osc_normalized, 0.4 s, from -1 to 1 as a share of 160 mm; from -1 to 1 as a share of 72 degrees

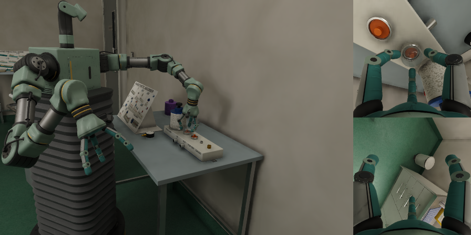R 504 -350 189, 53 0 -85, 70 -56 44, 142, tips 0 -82 147, 71 41 147, -71 41 147. L 549 334 90, -15 12 -98, -82 -57 6, 56, tips 0 37 147, 28 -20 146, -31 -18 146. Base. Camera 951 -920 547, -34 89 -29, 93 37 5

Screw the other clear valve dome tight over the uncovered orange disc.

[0.000, 0.000, 0.000, 0.000, 0.000, 0.000, -1.00, 0.000, 0.000, 0.000, 0.000, 0.000, 0.000, 0.000, 0.000, 0.000, 0.110, 0.110, 0.229, 0.034, -0.088, 0.223, 0.12, 0.000, 0.013, -0.001, 0.029, -0.001, -0.001, -0.022, -0.011, 0.000, 0.000, 0.000, 0.000]
